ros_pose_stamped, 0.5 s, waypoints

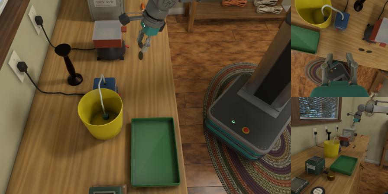R 771 -382 295, 22 -23 -95, -45 -89 11, 35. Camera 1188 29 839, -41 -39 -83, -69 73 0
pose: {position: {x: 0.7706, y: -0.3821, z: 0.2951}, orientation: {x: 0.962, y: -0.221, z: 0.136, w: 0.090}}
gripper: {position: 0.0348}

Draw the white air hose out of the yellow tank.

pose: {position: {x: 0.8698, y: -0.3716, z: 0.3276}, orientation: {x: 0.846, y: -0.418, z: 0.269, w: 0.193}}
